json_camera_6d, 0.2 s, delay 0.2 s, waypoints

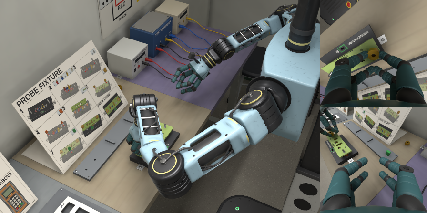R 74 -83 1537, -77 62 17, -36 -62 70, 25, tips 19 -20 131, 19 20 131, -19 21 131, -19 -21 131. L -64 140 1363, -7 66 75, -86 33 -38, 19, tips 18 17 130, 19 -18 131, -19 -4 126, -19 6 127. Base. Camera 1080, 0 -74 -67
{"right": {"position": [0.074, -0.083, 1.537], "rotation": [-0.536, -0.473, -0.699, -0.357, -0.624, 0.695], "gripper": 0.025, "thumb": [0.019, -0.020, 0.131], "index": [0.019, 0.020, 0.131], "middle": [-0.019, 0.021, 0.131], "ring": [-0.019, -0.021, 0.131]}, "left": {"position": [-0.064, 0.140, 1.363], "rotation": [0.497, 0.674, -0.547, -0.865, 0.334, -0.375], "gripper": 0.019, "thumb": [0.018, 0.017, 0.130], "index": [0.019, -0.018, 0.131], "middle": [-0.019, -0.004, 0.126], "ring": [-0.019, 0.006, 0.127]}, "base": [0.000, 0.000, 0.000]}

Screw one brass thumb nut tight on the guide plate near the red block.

{"right": {"position": [0.075, -0.083, 1.537], "rotation": [-0.534, -0.476, -0.699, -0.354, -0.625, 0.696], "gripper": 0.024, "thumb": [0.019, -0.020, 0.131], "index": [0.019, 0.020, 0.131], "middle": [-0.019, 0.021, 0.131], "ring": [-0.019, -0.021, 0.131]}, "left": {"position": [-0.045, 0.140, 1.363], "rotation": [-0.503, 0.674, -0.542, -0.862, -0.341, 0.376], "gripper": 0.004, "thumb": [0.018, -0.007, 0.119], "index": [0.019, 0.018, 0.110], "middle": [-0.019, 0.016, 0.113], "ring": [-0.019, -0.015, 0.114]}, "base": [0.000, -0.001, 0.000]}
